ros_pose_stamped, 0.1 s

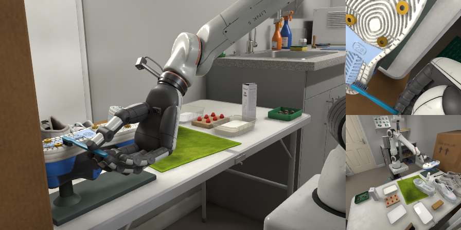R 396 428 859, 4 99 -10, 0 -10 -99, 0, tips 21 55 176, 29 74 177, 6 75 177, -17 75 173, -39 74 155. Base. Camera -112 767 1072, 66 -71 -24, -74 -67 -3
pose: {position: {x: 0.3959, y: 0.4278, z: 0.8590}, orientation: {x: -0.742, y: 0.012, z: -0.017, w: 0.670}}
gripper: {position: 0.0000}
thumb: {thumb_x: 0.0213, thumb_y: 0.0545, thumb_z: 0.1761}
index: {index_x: 0.0295, index_y: 0.0740, index_z: 0.1774}
middle: {middle_x: 0.0058, middle_y: 0.0754, middle_z: 0.1773}
ring: {ring_x: -0.0174, ring_y: 0.0755, ring_z: 0.1730}
little: {little_x: -0.0391, little_y: 0.0741, little_z: 0.1553}
base: {forward: 0.0000, left: 0.0000, turn_left: 0.000}

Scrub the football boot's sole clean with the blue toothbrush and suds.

pose: {position: {x: 0.4142, y: 0.4274, z: 0.8671}, orientation: {x: -0.745, y: 0.046, z: 0.021, w: 0.665}}
thumb: {thumb_x: 0.0282, thumb_y: 0.0981, thumb_z: 0.1545}
index: {index_x: 0.0276, index_y: 0.0484, index_z: 0.1645}
middle: {middle_x: 0.0066, middle_y: 0.0670, middle_z: 0.1729}
ring: {ring_x: -0.0160, ring_y: 0.0656, ring_z: 0.1687}
little: {little_x: -0.0390, little_y: 0.0750, little_z: 0.1553}
base: {forward: 0.0001, left: -0.0002, turn_left: 0.000}
